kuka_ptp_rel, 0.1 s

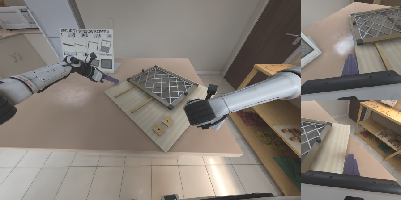R joints 104 40 -120 133 -123 106 144, 421 -295 923, 45 -56 -69, -77 -63 1, 0. L joints 84 28 -92 42 -55 49 -52, 743 175 925, 46 -56 -69, -77 -63 0, 0. Torso joints 344. Base. Head -5 45. Camera 151 -7 1316, 70 -6 -71, -9 -100 0

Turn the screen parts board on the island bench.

R: PTP_REL {A1 -0.40, A2 -0.80, A3 0.43, A4 -1.41, A5 0.15, A6 -0.46, A7 -0.38}
R: GRIP(0.4)
L: PTP_REL {A1 0.22, A2 1.16, A3 -0.84, A4 3.26, A5 -0.89, A6 -1.52, A7 2.09}
L: GRIP(0.3)
